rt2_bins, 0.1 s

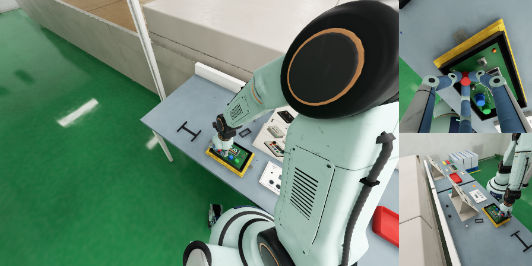R 333 148 891, 0 1 -100, 0 -100 -1, 14, tips 0 -16 146, 13 7 145, -13 8 145. Base. Camera 37 218 1536, 51 6 -86, 12 -99 0

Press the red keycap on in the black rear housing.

0 128 128 128 128 128 128 218 128 128 128 128 128 128 128 128 128 128 128 128
